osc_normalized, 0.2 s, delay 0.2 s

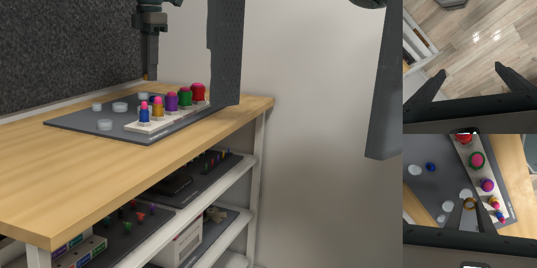R 310 -725 122, 1 0 -100, 17 98 0, 32. L 716 115 266, 0 0 -100, 0 100 0, 128. Base. Camera 951 310 341, -60 -74 -30, -79 62 3

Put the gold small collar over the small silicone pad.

[0.044, 0.146, -0.063, -0.001, -0.002, 0.479, 1.00, 0.000, 0.000, 0.000, 0.000, 0.000, 0.000, -1.00, 0.000, 0.000, 0.000]
